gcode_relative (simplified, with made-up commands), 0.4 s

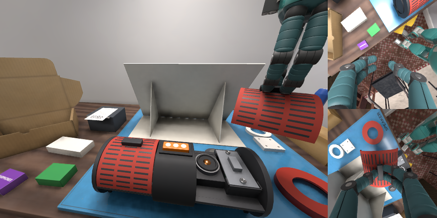R 354 -233 1044, -1 -1 -100, -69 72 1, 9, tips 0 -17 145, 12 8 146, -12 8 147. L 349 262 1054, -1 -2 -100, -82 -58 2, 25, tips 0 22 145, 12 -20 147, -12 -21 147. Base. Head -9 23. Camera 199 -15 1077, 91 -15 -39, -16 -99 0

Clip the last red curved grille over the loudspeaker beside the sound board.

T1 G91 G1 X-17.1 Y67.6 Z-39.1 A0.7 B-0.2 C20.6 S0.0
T2 G91 G1 X0.0 Y0.0 Z0.0 A0.0 B0.0 C0.0 S25.2
